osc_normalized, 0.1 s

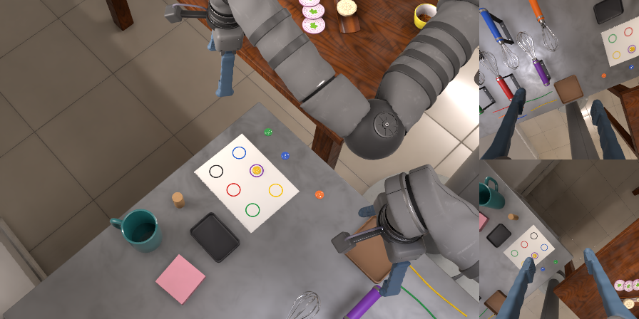R 466 -494 253, 10 -6 -99, -50 -87 0, 95. L 491 -30 253, 0 0 -100, -50 -86 0, 124. Camera 807 16 1185, -24 -32 -92, -77 64 -3

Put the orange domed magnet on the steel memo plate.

[0.075, 0.053, -0.089, -0.054, -0.107, 0.019, -0.53, 0.000, 0.000, 0.000, 0.000, 0.000, 0.000, -1.00]
